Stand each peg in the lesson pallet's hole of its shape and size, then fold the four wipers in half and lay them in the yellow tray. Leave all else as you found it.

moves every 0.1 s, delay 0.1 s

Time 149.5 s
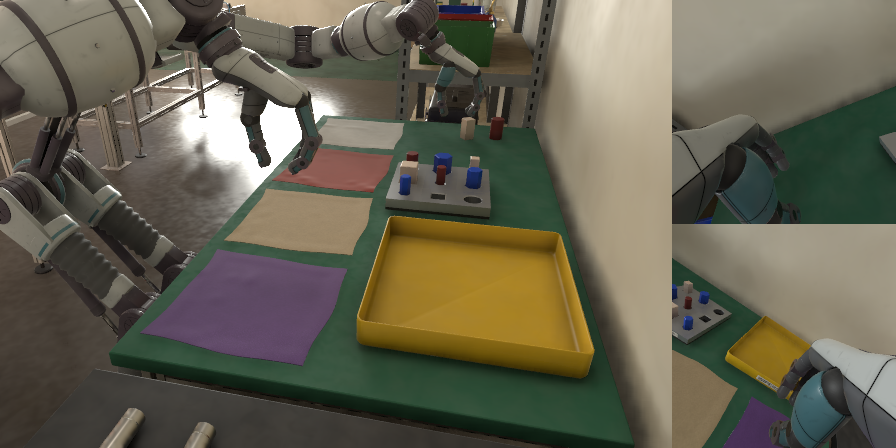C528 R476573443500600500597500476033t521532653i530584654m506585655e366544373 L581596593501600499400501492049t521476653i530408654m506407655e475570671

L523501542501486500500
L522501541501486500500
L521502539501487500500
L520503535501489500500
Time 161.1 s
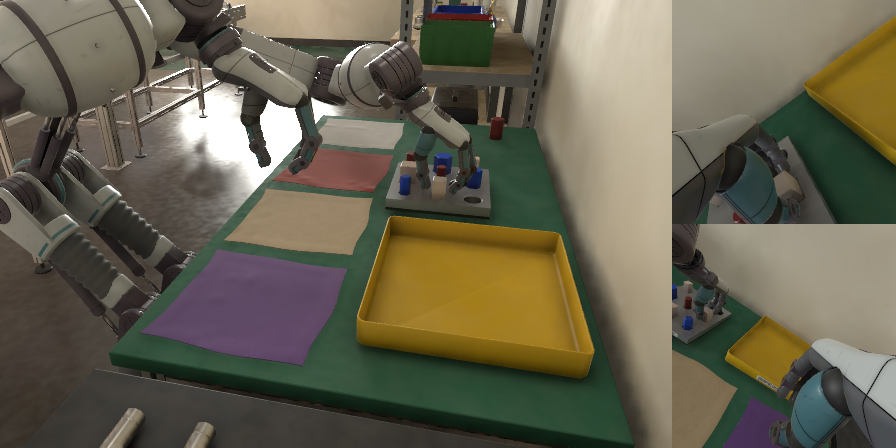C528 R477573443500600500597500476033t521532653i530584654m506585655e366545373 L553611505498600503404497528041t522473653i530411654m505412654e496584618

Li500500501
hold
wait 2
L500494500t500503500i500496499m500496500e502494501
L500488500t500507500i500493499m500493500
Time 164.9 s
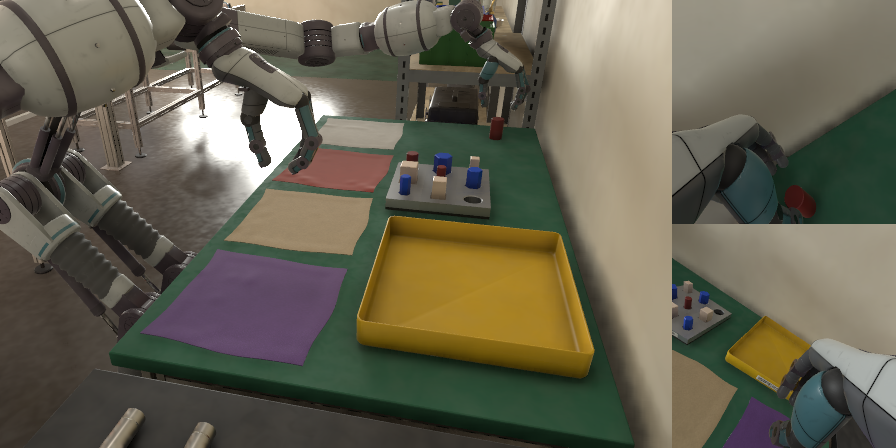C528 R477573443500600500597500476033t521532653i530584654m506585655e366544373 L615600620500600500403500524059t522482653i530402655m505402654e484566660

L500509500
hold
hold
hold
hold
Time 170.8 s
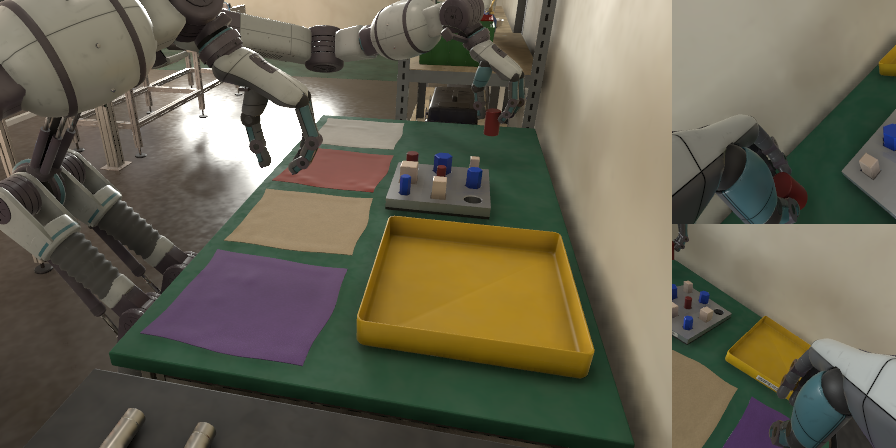C528 R477573443500600500597500476033t521532653i530584654m506585655e367545373 L593592560499600501415499552028t522470653i529420654m506423654e492568647

L485501460500506501500
L486500460500506501500
L485500460500506501500e507500482
L485500461500506500500
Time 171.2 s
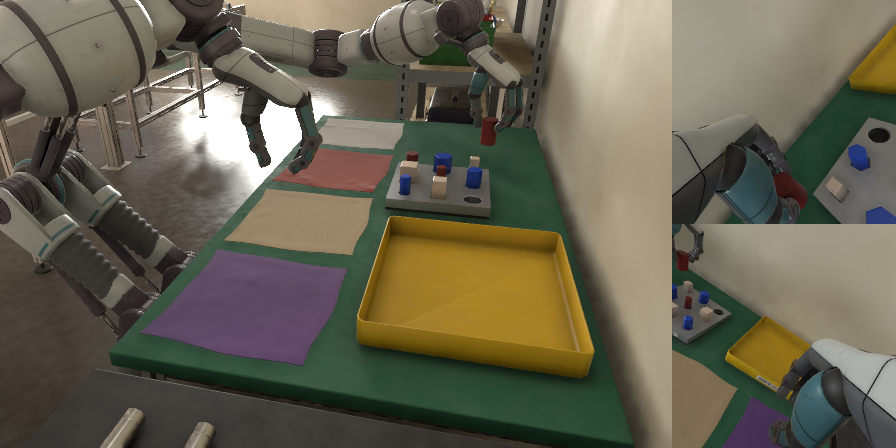C528 R477573443500600500597500476033t521532653i530584654m506585655e367545373 L587592543498600502420498560028t522470653i529420654m506423654e495569639

L485499460500507500500
L485500460500507500500
L485499460500506501500
L485499461499506501500
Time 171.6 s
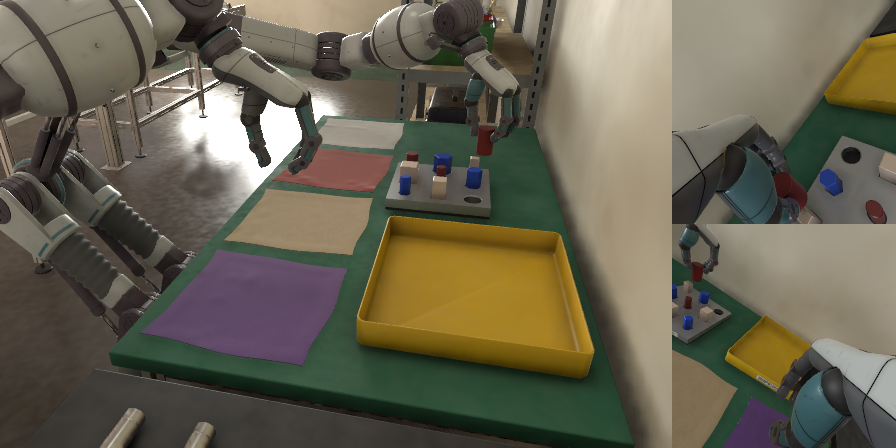C528 R477573443500600500597500476033t521532653i530584654m506585655e367545373 L581592526498600502426497567028t522470653i529420654m506423654e498570629

L486499461499506500500e507499477
L485500460500507500500e507497476
L485500460500507500500
L486506464500505500500
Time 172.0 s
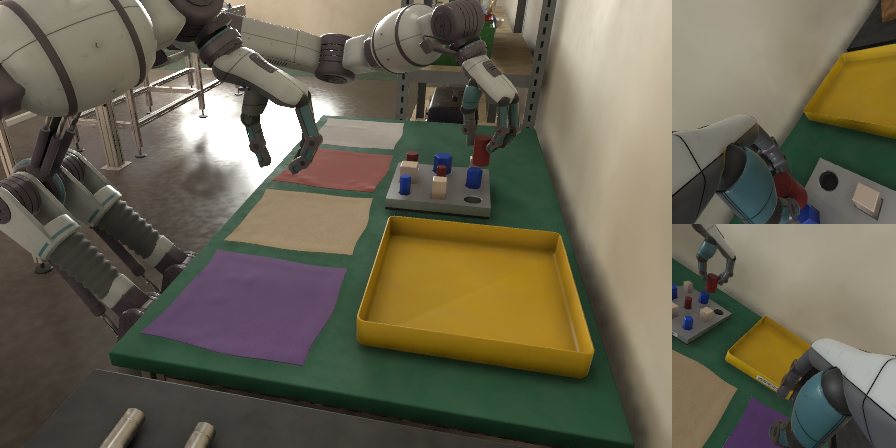C528 R476573443500600500597500476033t521532653i530584654m506585655e367544373 L575592510498600502433497574028t522470653i529420654m506423654e500570619

L489514470
L492521479
L496524490
L498521497
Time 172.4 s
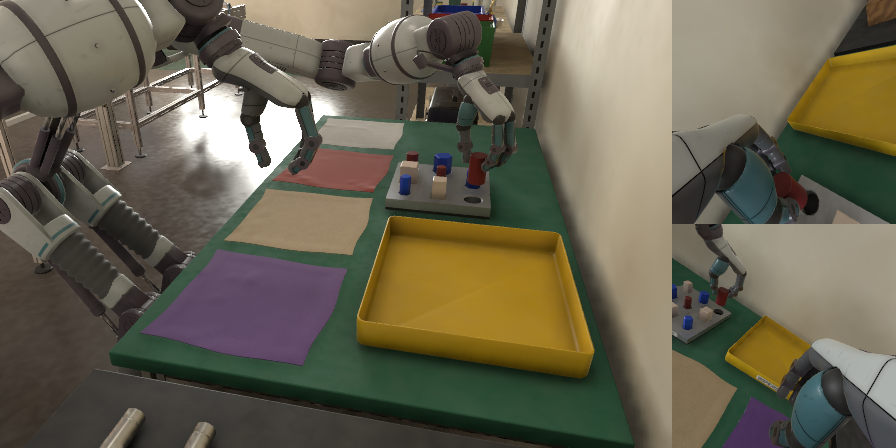C528 R477573442500600500597500476033t521532653i530584654m506585655e367544373 L571600500498600502434497575028t522470653i529420654m506423654e500574613

L500516500
L500511500
hold
hold
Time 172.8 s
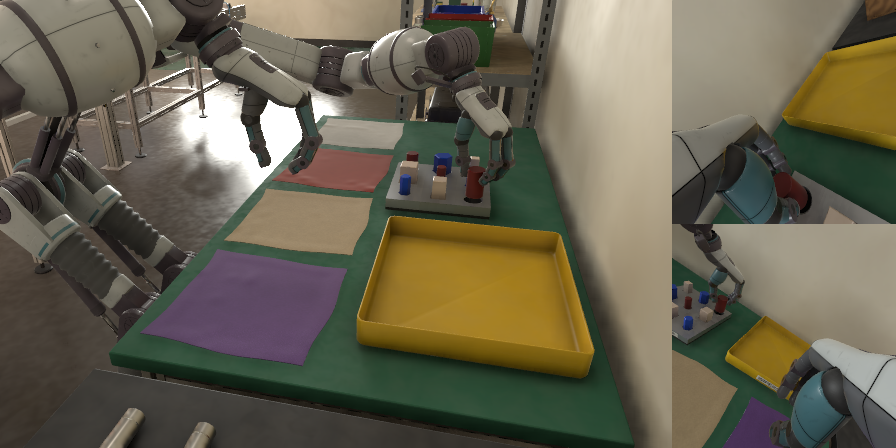C528 R477573443500600500597500476033t521532653i530584654m506585655e366544373 L571605500498600502434497575028t522470653i529420654m506423654e499577613

hold
Lt500489498
L500500500500500501500
L501501500500500502500
L501501500500500502500
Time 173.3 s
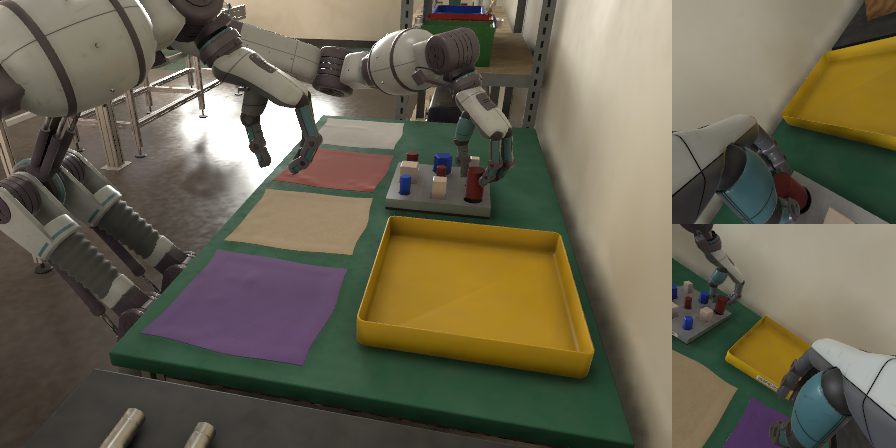C528 R476573443500600500597500476033t521532653i530584654m506585655e366544373 L571605500497600502434497575028t521470653i529420654m506423654e499577613

L500502501
L500503501
L500504500
L500503500
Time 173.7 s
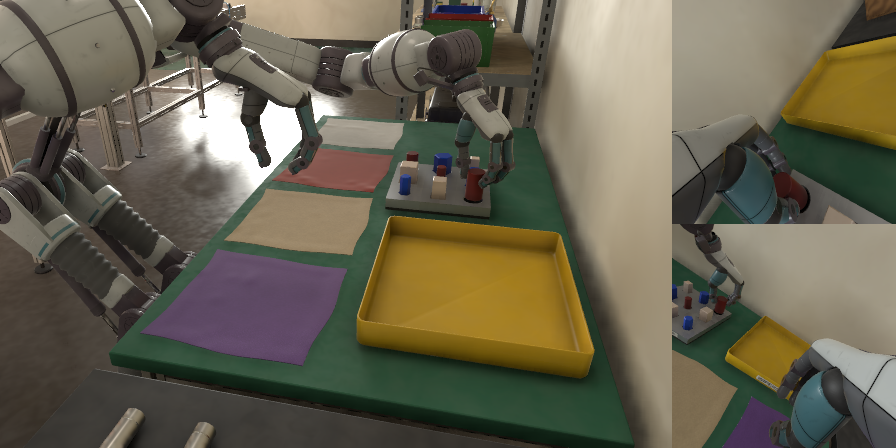C528 R476573443500600500597500476033t521532653i530584654m506585655e366544373 L571606500496600502434496575028t521470653i529420654m506423654e499577613

L500504500
L500504500
L500505500
L500505500e500500501
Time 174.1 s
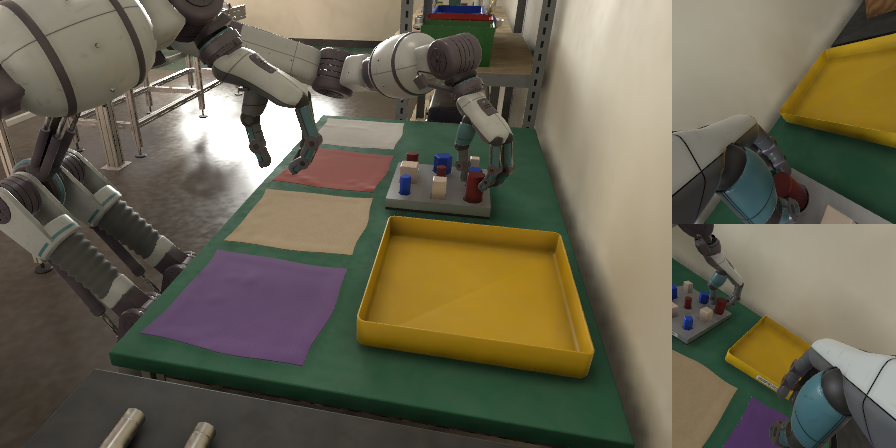C528 R477573443500600500597500476033t521532653i530584654m506585655e366544373 L571607500496600502434496575028t521470653i529420654m506423654e499578613

L500506500e500499502
L500505500
L500506500i500507499m500503500
L500506500
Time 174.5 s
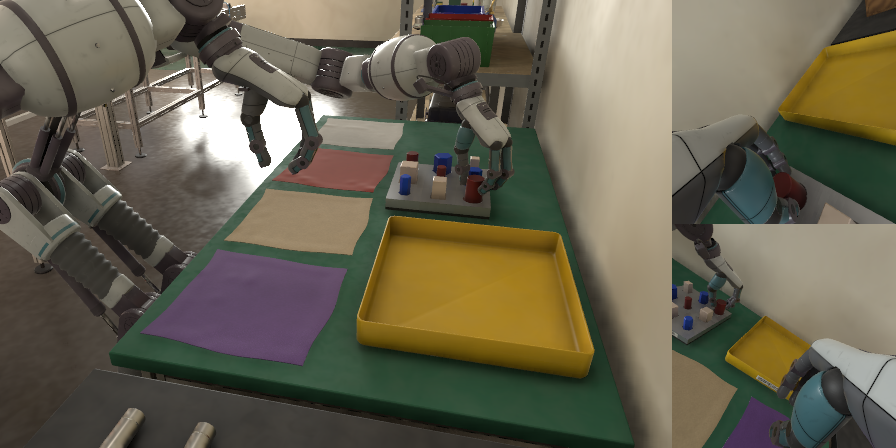C528 R476573443500600500597500476033t521532653i530584654m506585655e366544373 L571610500496600502434496575028t521470653i530420654m506422654e499578613

L500504500
L500502500
L500501500
hold
hold
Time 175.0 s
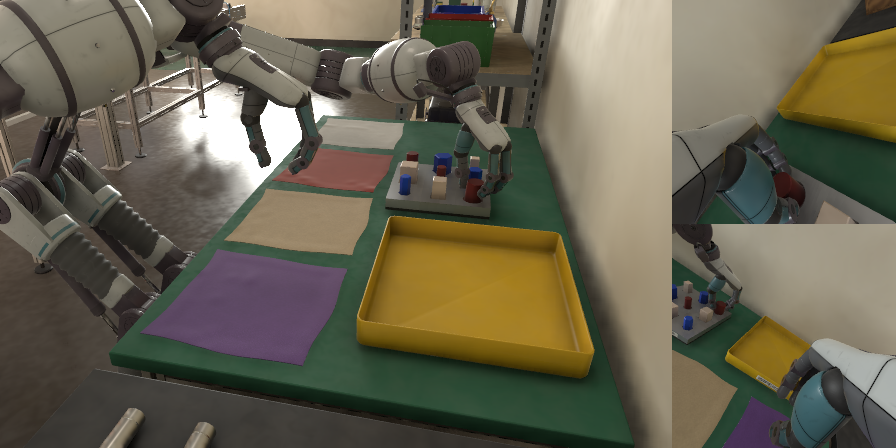C528 R476573443500600500597500476033t521532653i530584654m506585655e366544373 L571611500496600502434496575028t521470653i530420655m506422655e498579614

Lt500495499i500504499m500502499
Lt500499500i500501500m500501500
Lt500501500i500499500m500499500
hold
Lt500501500i500498500m500498500
Lm500498500
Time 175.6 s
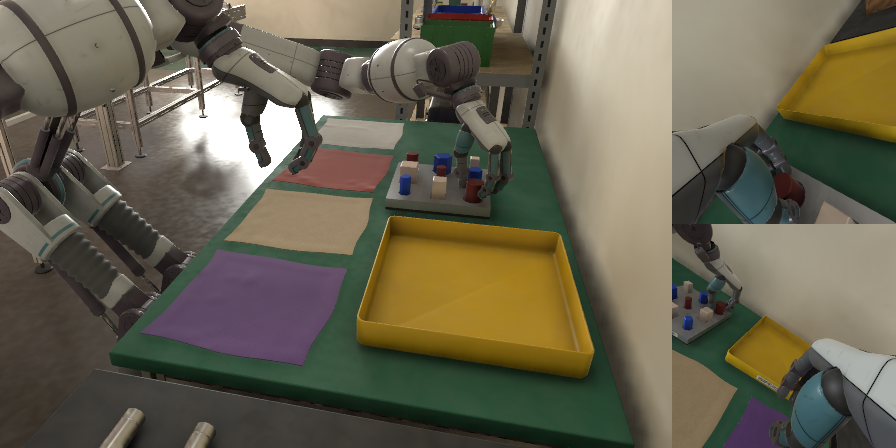C528 R476573443500600500597500476033t521532653i530584654m506585655e366544373 L571611500496600502434496575032t521472653i530418655m505421655e498579614

Lt500505500i500494500m500494500
Lt500508500i500491500m500489500
Lt500509500i500490500m500487500
Lt500504500
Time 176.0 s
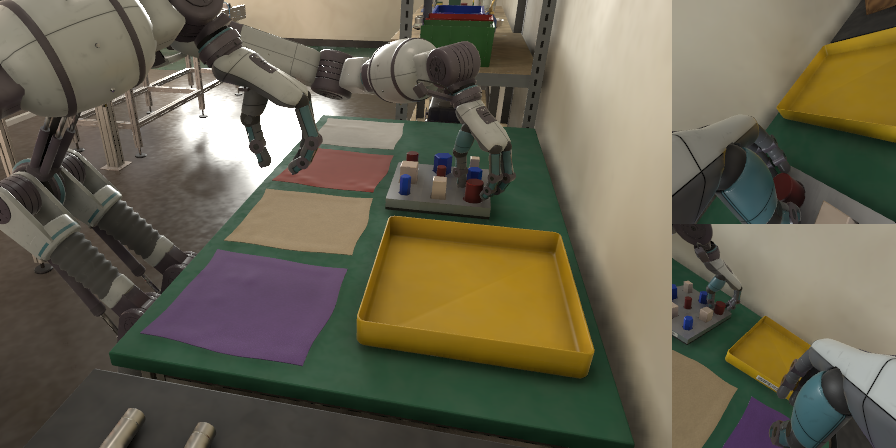C528 R477573443500600500597500476033t521532653i530584654m506585655e366544373 L571611500496600502434496575048t521479653i530410655m505411655e498579614

Lt501500500
Lt501498500
Lt500497500
Lt500498500
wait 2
R500502502t500497500i500503500m500503500 L500495500t500499500i500502500m500502500
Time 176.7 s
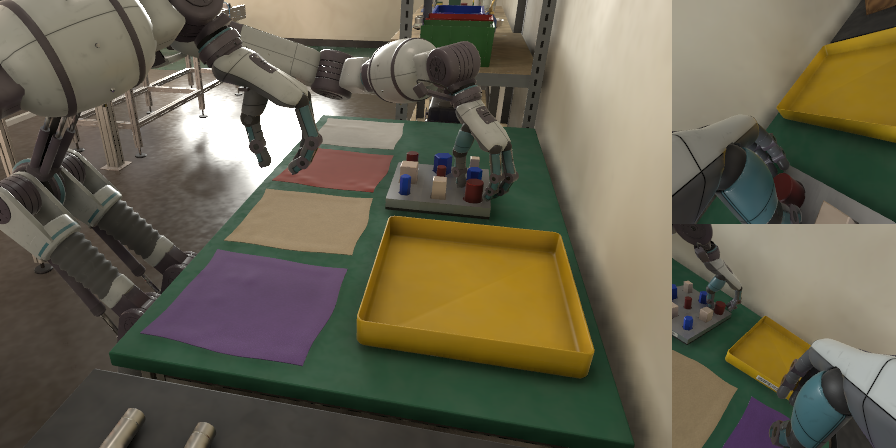C528 R477573443500600500597500476033t521532653i530584654m506585655e366544373 L571611500496600502434496575051t521478653i530407655m505406655e498579614

R500503504500499500500t500493500i500506500m500506500 L500488500t500495499i500504499m500503499
R500505506i500506500m500506500 L500480500t500499500i500502500
R500507507500499500500 L498476500t500499500
R500509510500498500500 L494470501i500499500
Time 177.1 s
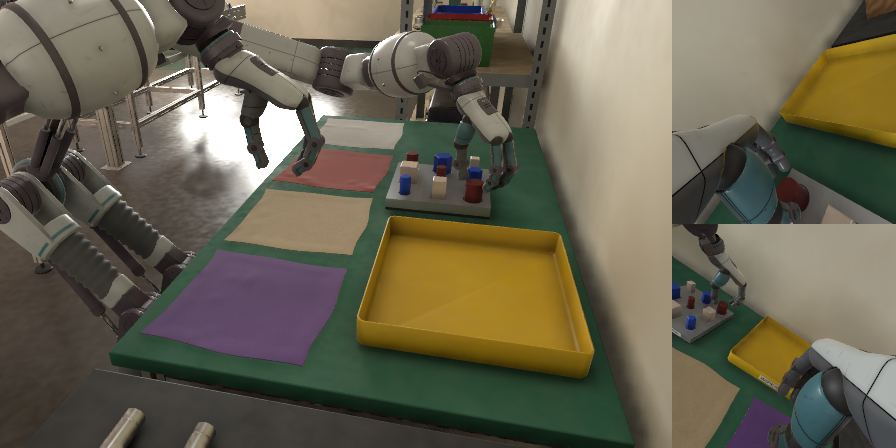C528 R477575445500600500597500477045t521525653i530590654m506591655e368545373 L571604500496600502434496575046t521476653i530409655m505409654e499576613

R500510512 L487468503500499501500
R500511513500498501500 L473476506500496501500
R500513514500498501500 L461488508500494500500e496500521
R500513515500498500500 L455496510501493500500e494504524
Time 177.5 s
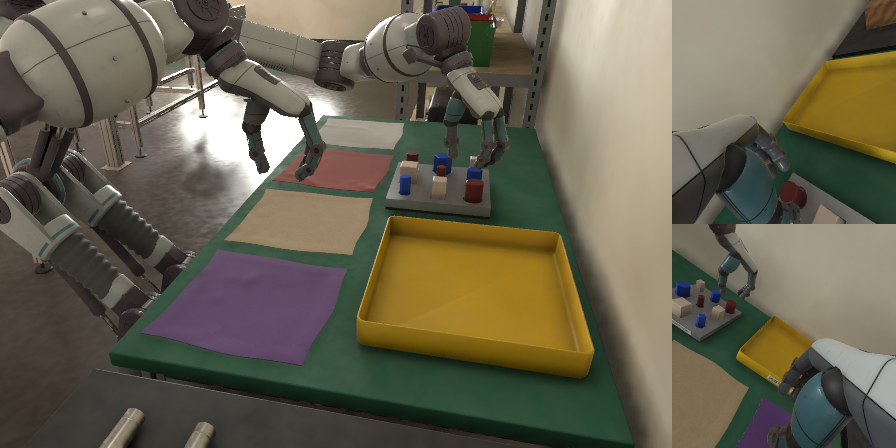C528 R477580450499600500598501480046t521525653i530591654m506591655e371548374 L561594502496600501430496572046t521476653i530409654m505409654e499574619

R500513515500498500500e510504501 L454499510501492500500e493506522
R500513514500498501500 L454501509500492501500e493508519
R500512514500498500500 L454501509500493501500e493506517
R500513515500498500500 L454501510501493501500
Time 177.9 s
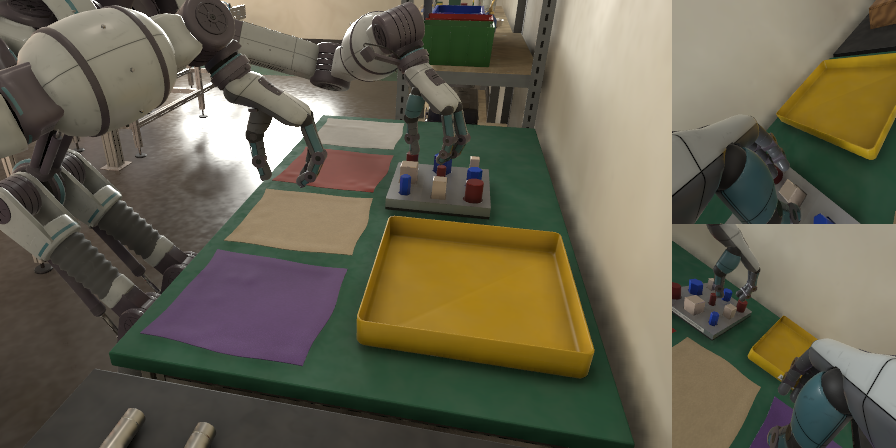C528 R477585456499600500599501483046t521525653i530591654m506591655e376550374 L541594506496600501423497563046t521476653i530409654m505409654e496577627

R500513514500498500500 L454501510501493500500
R500513514500498501500 L454501509501493501500
R500513514500498501500 L454501509501493501500
R501514513500498500500 L454500509501492501500e497504505
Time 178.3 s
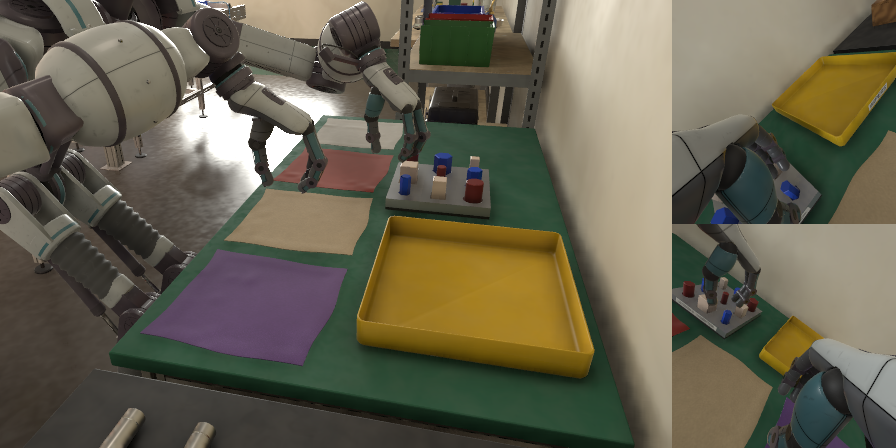C528 R477590462498600500599502486046t521525653i530591654m506591655e381554375 L522594510497600501416497555046t521476653i530409654m505409654e494580632

R500515512500498500500 L454501510500492500500e497503504
R499516510500498500500 L454503510501493500500
R499518508500498500500 L455507509501493501500
R501517505501498500500 L459513508501493501500
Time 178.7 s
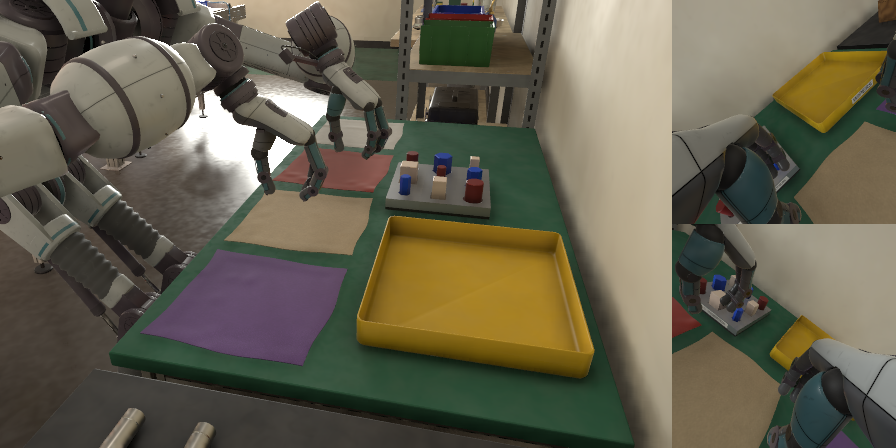C528 R477597466498600500599502489046t521525653i530591654m506591655e383557376 L503595515497600500411498545046t521476653i530409654m505409654e492583633

R500517503501498501500 L465518507501494501500
R500514501 L472520506501495501500
R500512501500499500500 L478519505501495500500e496509499
R500509500 L484515503e499502500
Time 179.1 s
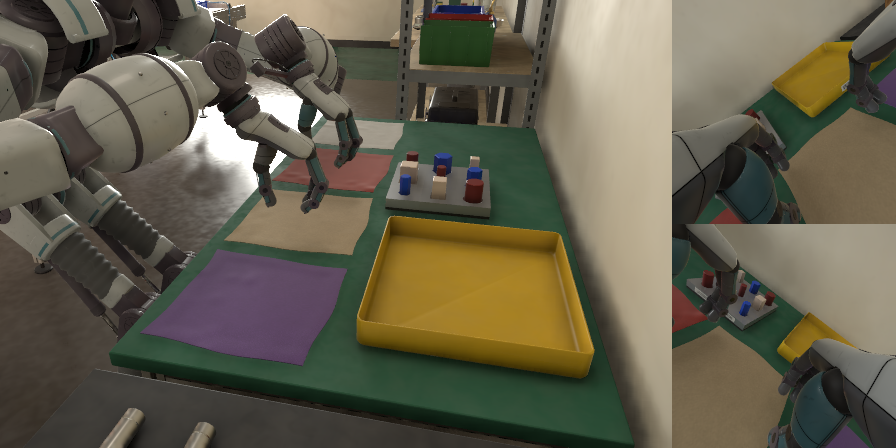C528 R477603467497600501600503491046t521525653i530591654m506591655e382560376 L491603517497600500407497538046t521476653i530409654m505409654e489589633

R500506500500499500500 L489510502501498500500e501497501
R500503500 L494505501e501497501
Le501498501
hold
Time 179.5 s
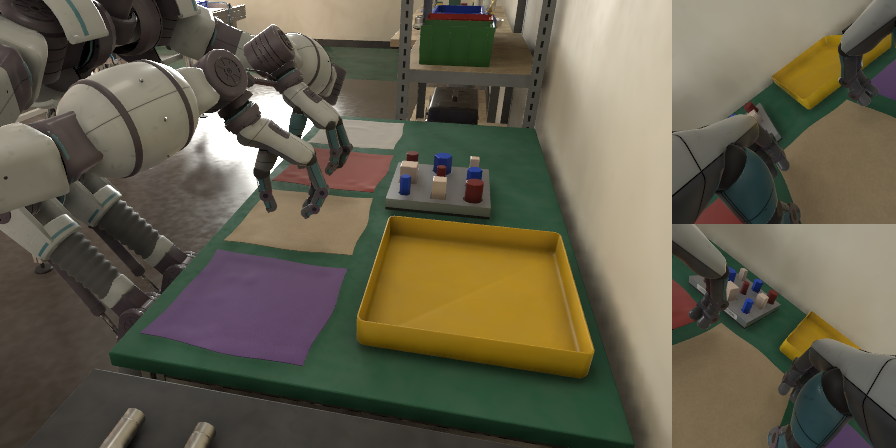C528 R477605467497600501600503492046t521525653i530591654m506591655e382560376 L488605518497600501407497536046t521476653i530409654m505409654e490588633

hold
L500501500
hold
R500501500e499496500 L500501500e498498502
Re499493500 Le496495503
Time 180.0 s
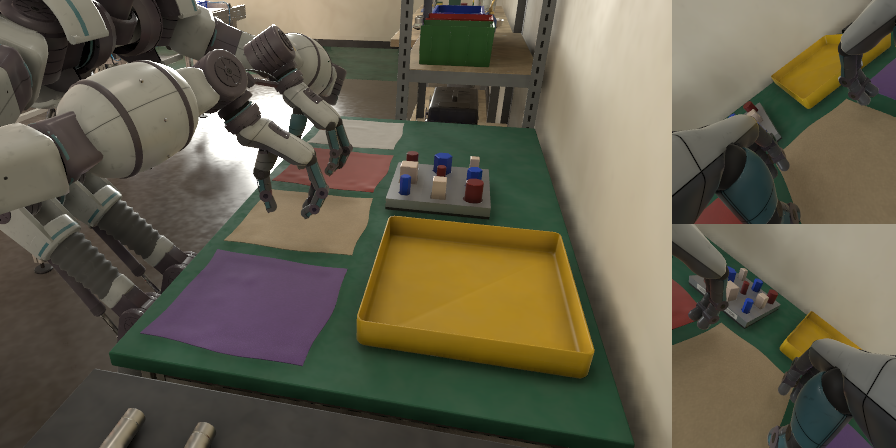C528 R477605467497600501600503492046t521525653i530591654m506591655e382560376 L488606518497600501407497536046t521476653i530409654m505409654e489587633

Re498491501 L500501500e495493504
R500501500e497491501 Le494492505
Re497490502 Le493489506
Re496488502 Le492488507
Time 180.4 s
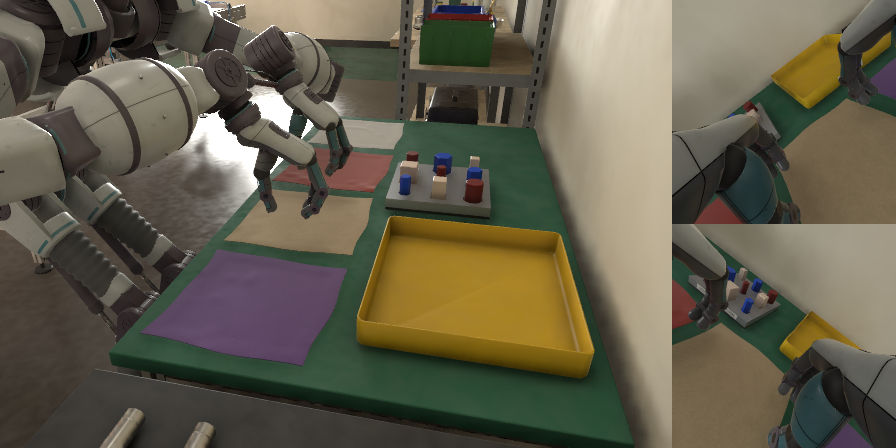C528 R477605467497600501600503492046t521525653i530591654m506591655e381556377 L488606518497600501407497536046t521476653i530409654m505409654e487584635

Re496486502 Le491487507
R499501500e496486502 Le491486507
Re496486502 Le491485507
Re497486502 Le491485507
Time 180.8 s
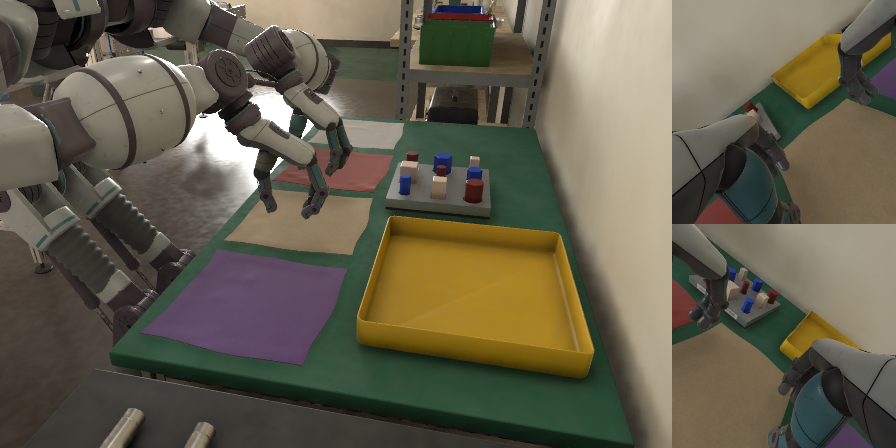C528 R477605467497600500600503492046t521525653i530591654m506591655e379550378 L488606518497600501407497536046t521476653i530409654m505409654e484578638

Re497486503 Le491485506
Re497485503 Le490484506
Re497484503 Le490482506
Re497485503 Le491482506
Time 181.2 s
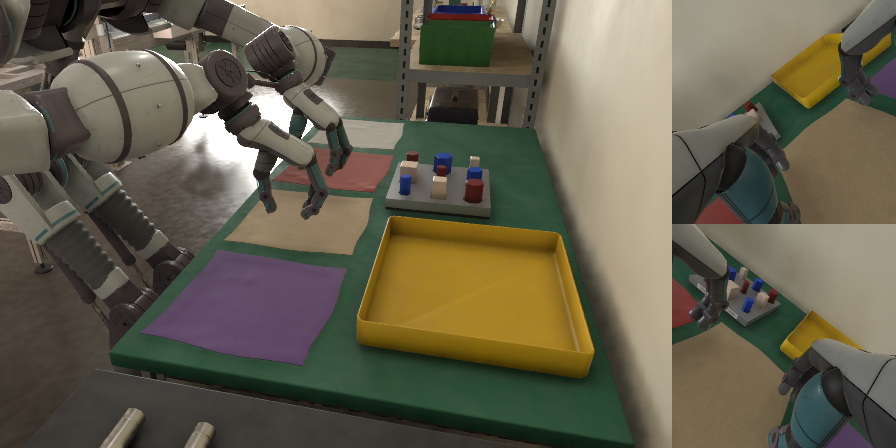C528 R477605467497600500600503492046t521525653i530591654m506591655e378543379 L488606518497600501407497536046t521476653i530409654m505409654e480571640

R499500500e498488503 Le492486505
Re498490502 L500500500e494489504
R501498500 L500499500e496491503
L501498500e497494502
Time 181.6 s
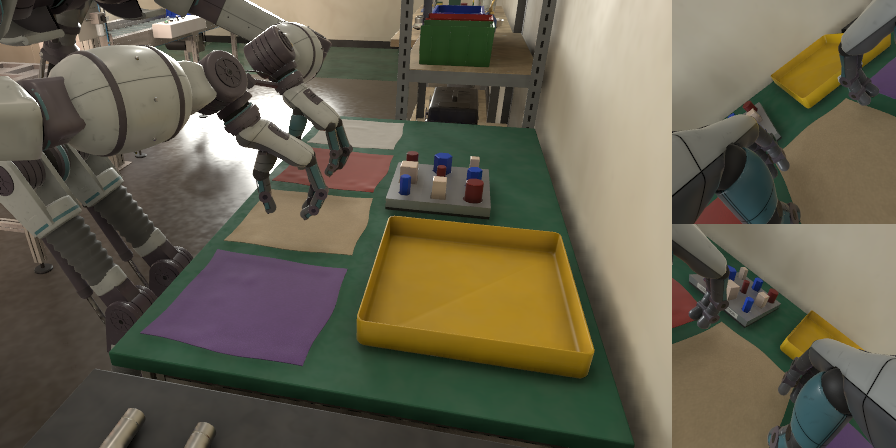C528 R477605467497600500600503492046t521525653i530591654m506591655e378539380 L487606518497600501407497536046t521476653i530409654m505409654e477566641

Le499497501
hold
R500499500
hold
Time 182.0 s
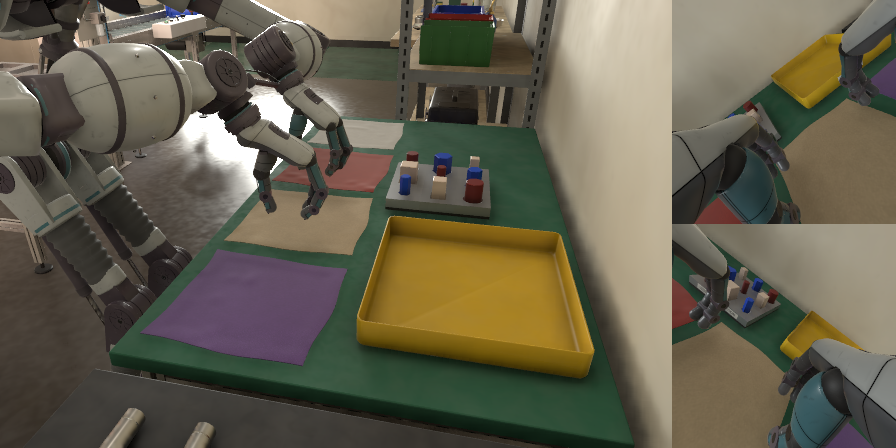C528 R477605467497600501600503492046t521525653i530591654m506591655e377539380 L488606518497600501407497536046t521476653i530409654m505409654e477565641

hold
R500506500 L500506500
R500512500 L500513500
R500519500 L500519500
R500520500 L500521500
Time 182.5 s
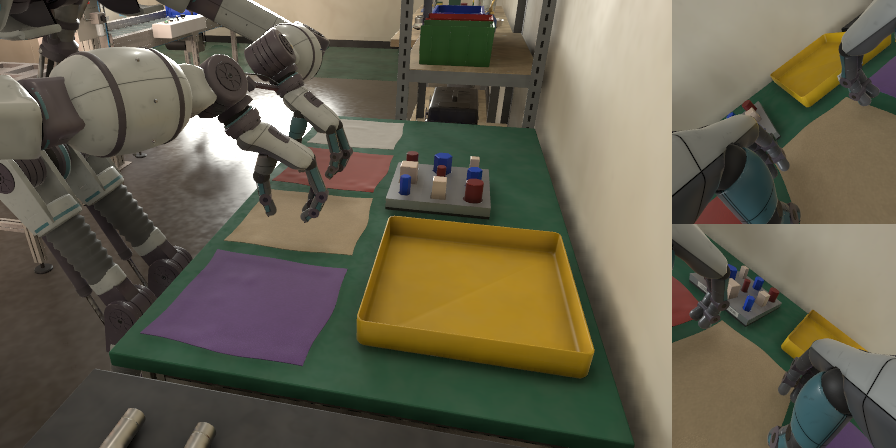C528 R477608467497600501600503492046t521525653i530591654m506591655e377540381 L488609518497600501407497536046t521476653i530409654m505409654e476567642

R499521500 L500521501
R500519500 L500519500e495505503
R500516500 L500516500e497503502
R500513500 L500513500
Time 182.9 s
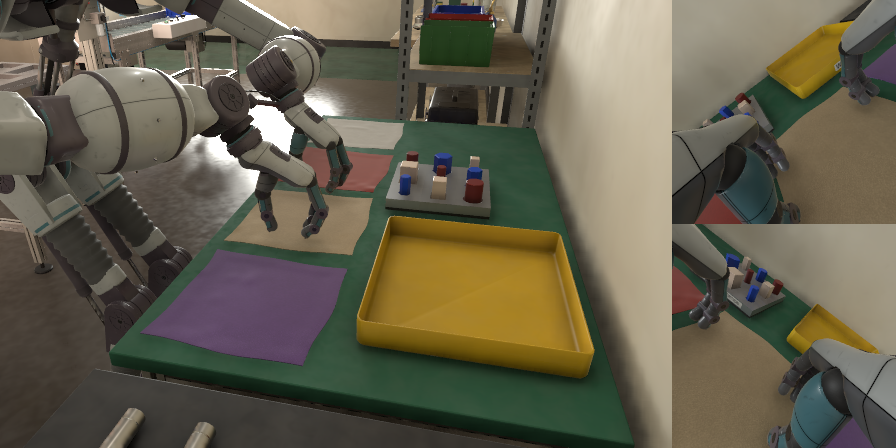C528 R477617467497600501600503492046t521525653i530591654m506591655e377544382 L488618518497600501407497536046t521476653i530409654m505409654e474570642

R500509500 L500509500
R500506500 L500505500
R500504500 L500504500
L500503500
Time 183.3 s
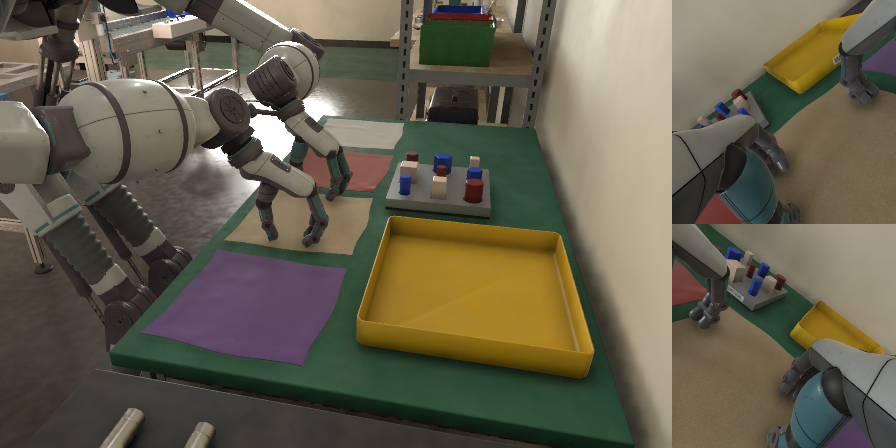C528 R477620467497600501600503492046t521525653i530591654m506591654e377545382 L488621518497600501407497536046t521476653i530409654m505409654e473571643

hold
R500503500i499501500
hold
Lm501499501
Rt500503500i500499500m500499501 Lt500498500i500501501m500501501
Rt500506500i500496500m500496500 Lt500495500i500504500m500504500
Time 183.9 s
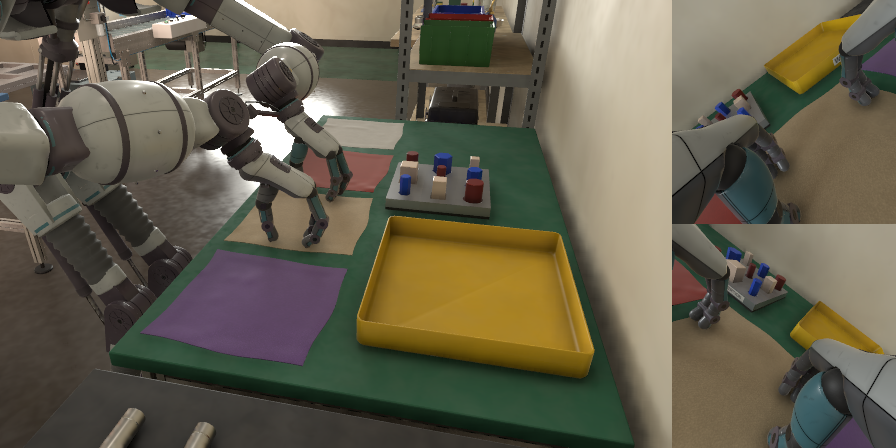C528 R477620467498600500600502492046t521525653i530591654m506591654e377545382 L488621518498600500407498536046t521476653i530409654m506409654e473571643

Lm500505500
Rt500505500i500496500m500496500 Lt500495500i500506500m500506500
Rt500504500i500496500m500501500 Lt500496500i500505500m500505500
Rt500504500i500496500 Lt500496500i500505500m500506500
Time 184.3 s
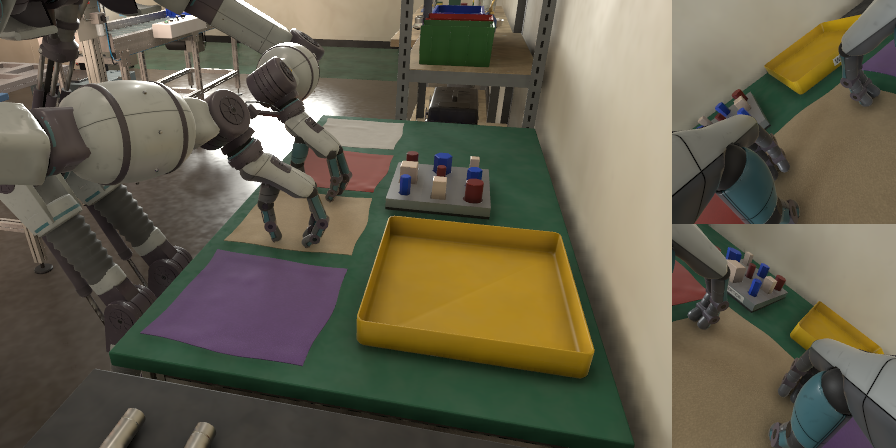C528 R477620467498600500600502492037t521531653i530588654m505589654e377545382 L488621518498600500407498536038t522470653i530411655m506413655e473571643

Rt500504500i500495500 Lt500496500i500501500m500506500
Rt500504500i500494500 Lt500496500m500506500
Rt500504500 Lt500496500m500502499
Rt500504500i500492499 Lt500496500
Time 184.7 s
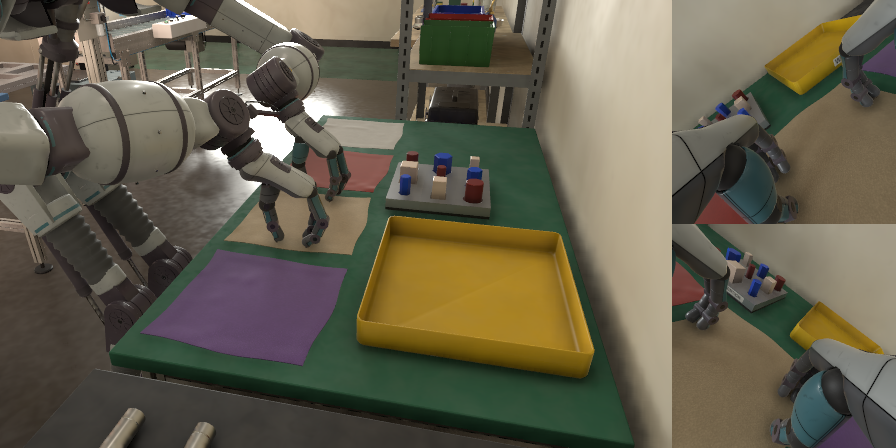C528 R477620467499600501600501492033t521536653i530587655m505590654e377545382 L488621518498600500407498536031t522466653i530412655m506416656e473571643

Rt500504500i500492499 Lt500496500
Rt500504500i500491499 Lt500496500
Rt500503500 Lt499496500
Rt500503500i500492499 Lt499496500
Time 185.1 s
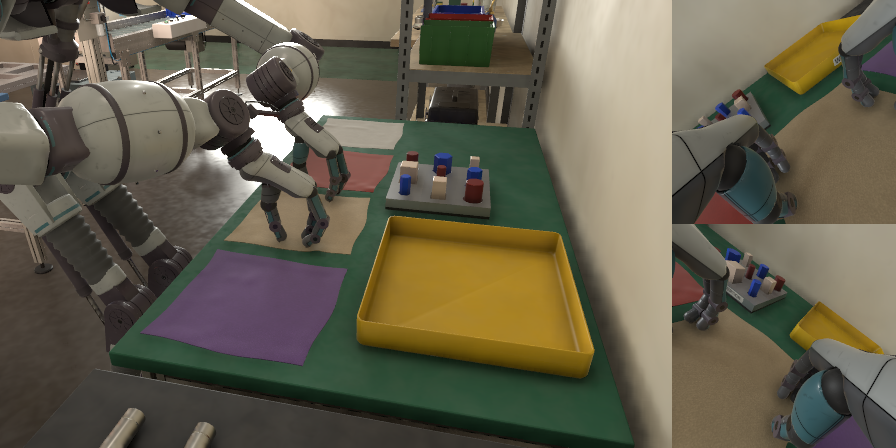C528 R477620467499600501600501492027t522540653i530584655m505590654e377545382 L488621518498600500407498536026t522461653i530411655m506417654e473571643

Rt500503500i500491499 Lt500496500
Rt500503500 Lt500496500
Rt500503500i500491499 Lt500496500
Rt500504500i500491499 Lt500496500
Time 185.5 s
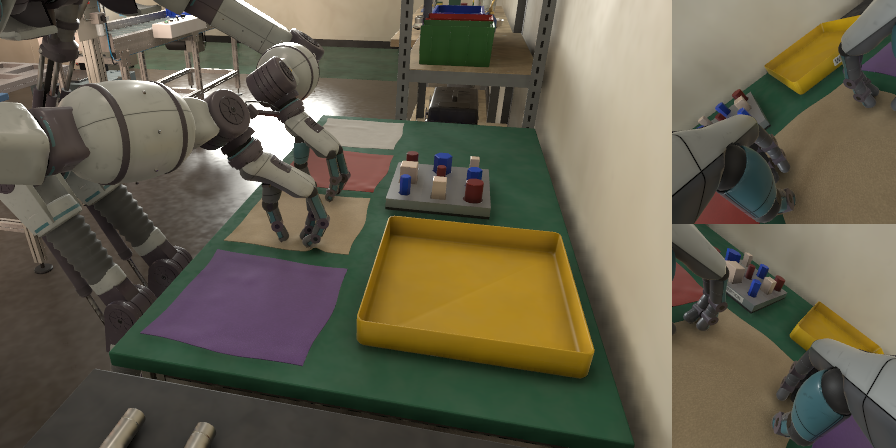C528 R477620467499600501600501492021t522544653i530581656m505591654e377545382 L488621518498600500407498536022t521456653i530411655m506418654e473571643

Ri500491499 Lt500496500
Rt499504500i500490499 Lt500496500
Rt499504500i500489499 Lt500496500
Ri500489498 Lt500496500
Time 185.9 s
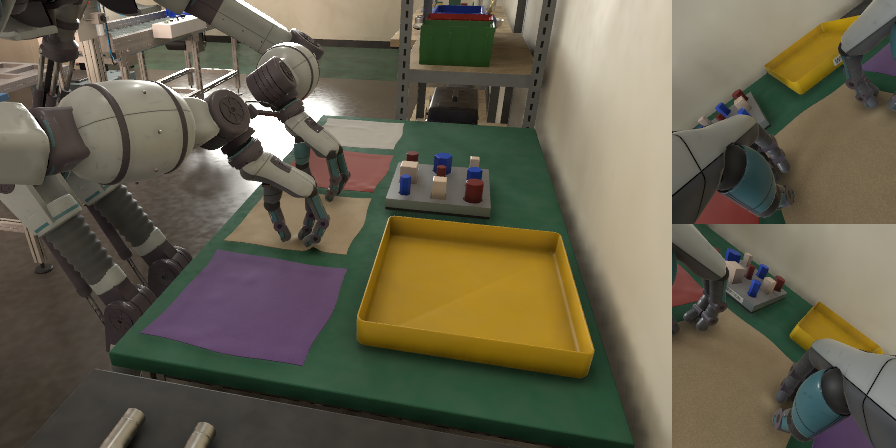C528 R478620467499600501600501492016t522548653i530577656m505591654e377545382 L488621518498600500407498536017t522452653i530411655m506418654e473571643

Rt500504500i500491498 Lt500496500
Rt500504500i500495498 Lt500496500
Rt500505500 Li500502500
Rt501512496i499487496m500497500 Lt500492497i500508498m500503499
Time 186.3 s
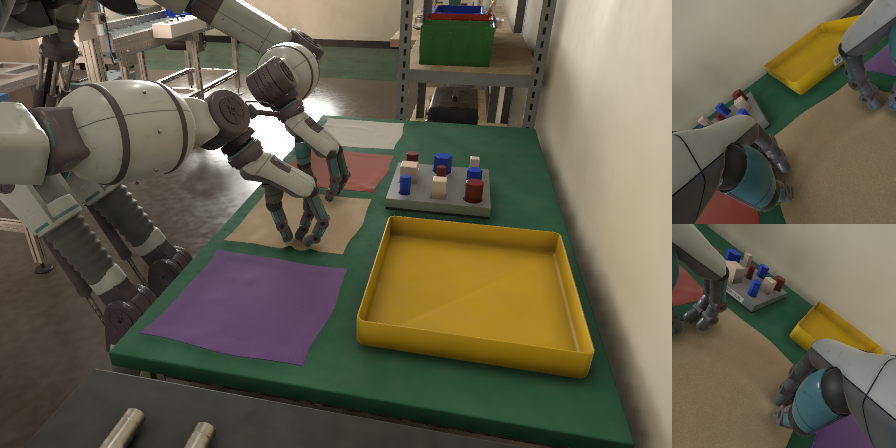C528 R477620467498600501600502492009t521552654i530573656m505591654e377545382 L488621518498600500407498536012t522447653i530411655m506418654e473571643

Rt503523489i499478492m501492498 Lt499500500i500503500m500501500
Rt504532483i499472488m501488497 Lt500499500i500502499m500504500
Lm500504501
Rt506525487i499475489
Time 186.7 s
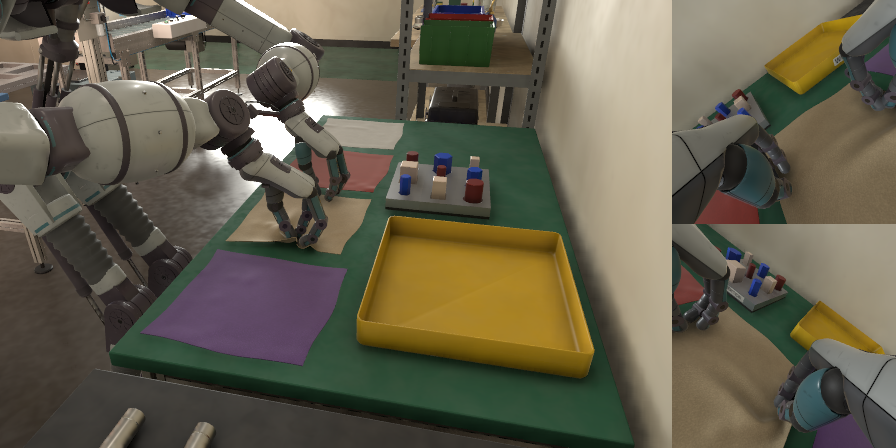C528 R477620468498600501600502492000t519562650i529568655m506581652e377545382 L488621518498600500407498536008t521445653i530412655m506420654e473571643

Rt507524488 Li500499500m500505500
Lt501494497i500504499m500503498
Ri498475489m500499500 Lt502481492i499513498m500507497
Lt500503501i500500501m500501500
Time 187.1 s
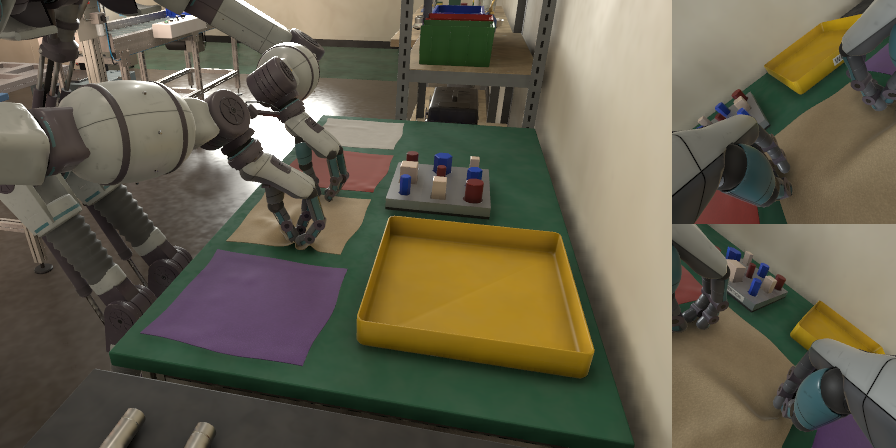C528 R477621467498600501600502492000t516567648i531563654m506580651e377545382 L488621518498600501407498536003t522441652i530413654m506423654e473571643

Lt499505501i500500501
Lt500495497i500506498m500503499
Ri497486493m500497499 Lt499505502i500501501m500502501
Rt508517491 Lt499504502i500503500m500504500
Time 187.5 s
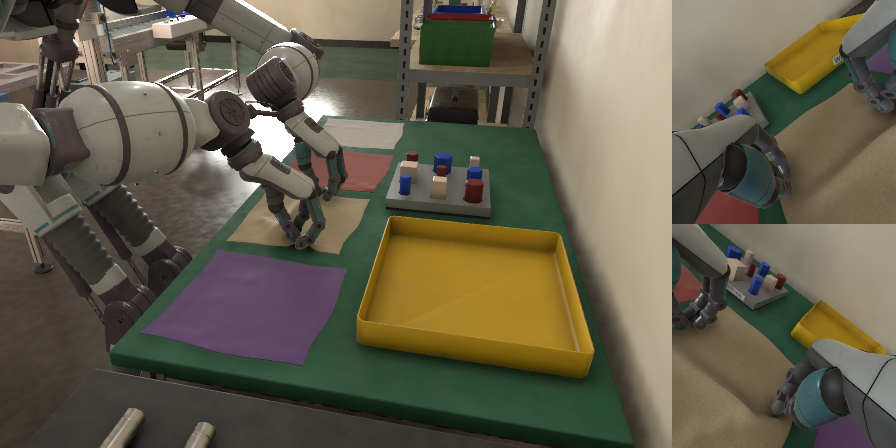C528 R477621467497600501600503492000t517569647i531558652m506581652e377545382 L488621518498600500407498536000t522437650i530418654m506426653e473571643

Lt499508504i500496501m500503501
Lm500505500
hold
Lm500505500
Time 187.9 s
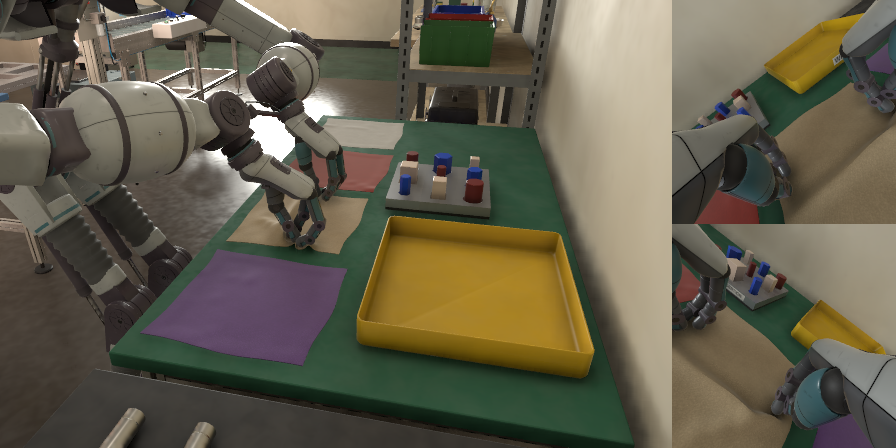C528 R477621467497600501600503492000t517569647i532557652m506581652e377545382 L488621518498600500407498536000t521444653i530417654m506430654e473571643

Lm500505500
Lm500505500
Lt501497499i500501500m500502499
Lt502483494i500510498m501505497
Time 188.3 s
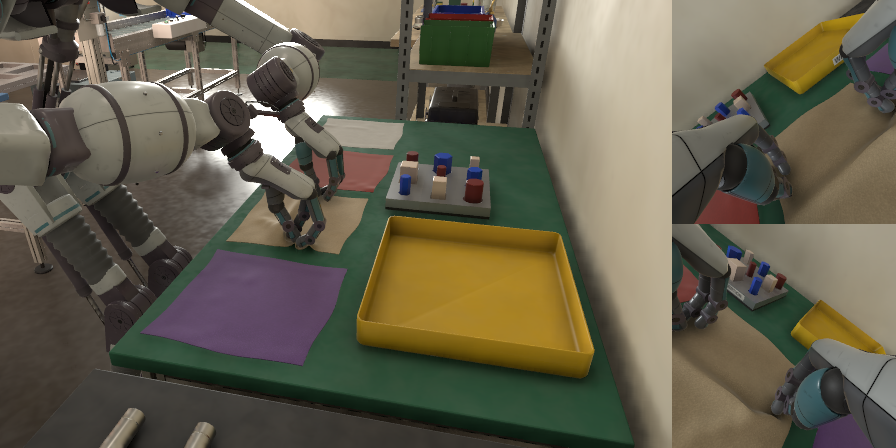C528 R477621467497600501600503492000t517569647i532557652m506581652e377545382 L488621518498600501407498536000t521444653i530416654m505433655e473571643

Lt504471487i500518495m501509495
Lt504469484i500521493m501511494
hold
Lt502478488i499517494m500506497
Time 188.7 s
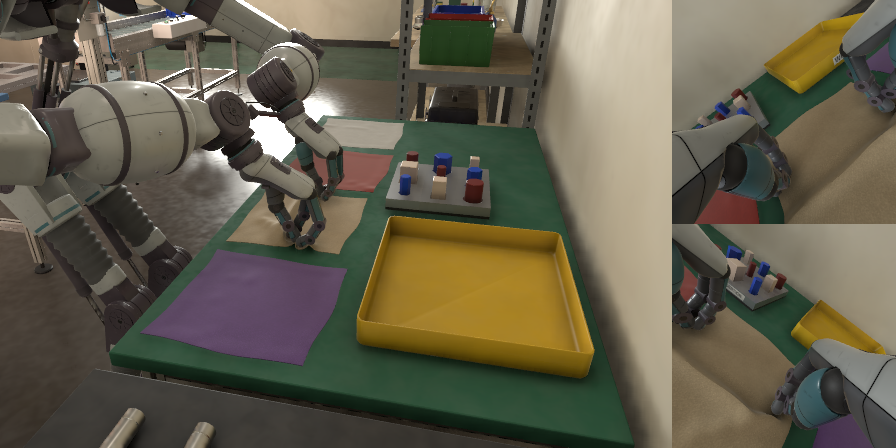C528 R477621467497600501600503492000t517569647i532557652m506581652e377545382 L488621518498600501407497536000t523432649i531421653m506440651e473571643

Rt506503498i498496497m500500501 Lt501493495i499511497m500496500
Rt505477505i498518503m500506502 Lt499521503i499498500m500481503
Rt503464506i499529503m500510502 Lt499537504i500489501m500474504
Rt502459506i500530503m500511502 Lt499534504i500487501m500479503
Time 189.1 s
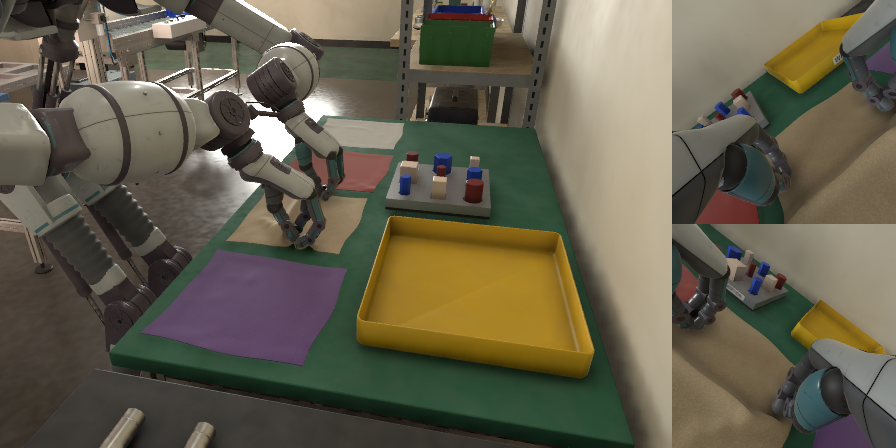C528 R477621467497600501600503492000t516560647i530564651m506583652e377545382 L488621518497600501407497536005t523447651i530420653m506425653e473571643

Ri500524503m500511502 Lt499528502i500486502m500484501
Rt503479502i500515501m499508502 L501502500t499516500i500489501m500488500
Rt504485502m499506502 Lt499509500i500490501m500489501
Rt504486502i499508501m499506502 Lt500503500i500490501m500492501
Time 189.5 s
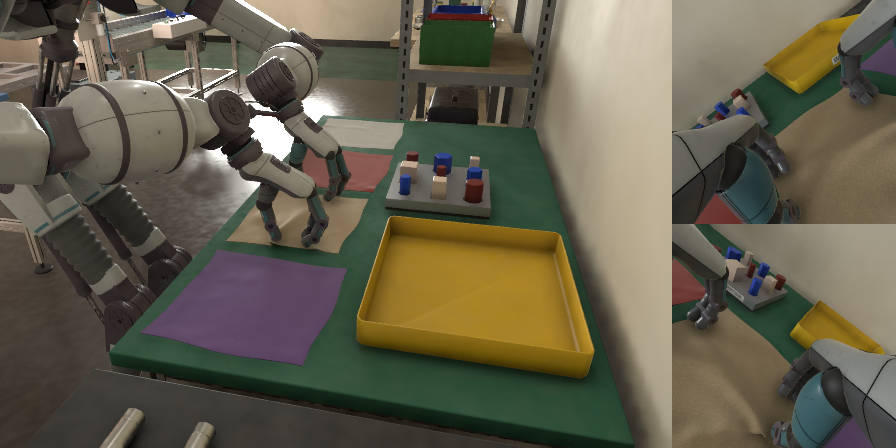C528 R477620467498600500600502492040t521530652i530590654m506591654e377545382 L487621518497600500407497536045t521475653i530411654m506409654e472571643

Rt502487501i499503500 Li500491501m500494501
Rt501493500
Rt500499500m500504501 Li500493501m500497501
Rt499508499i500498500m501500500
